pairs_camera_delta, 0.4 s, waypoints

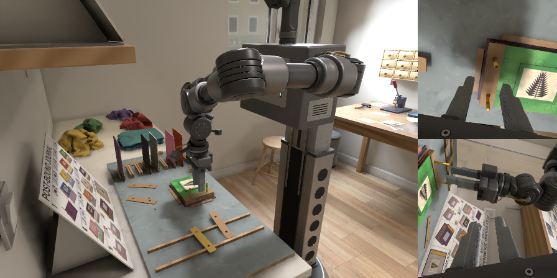R -49 -7 1068, -8 31 -95, 42 -85 -32, 22. L -34 154 904, 1 93 36, -41 -33 85, 36. Base. Camera 1371, -1 -93 -36

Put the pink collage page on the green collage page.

R: position x=-11 y=-65 z=+28 rotation rx=-0.6 ry=-24.1 rz=+8.4 | L: position x=+20 y=+5 z=-41 rotation rx=+0.5 ry=+22.4 rz=+7.9 | base forward=+0 left=+0 turn_left=-0.1
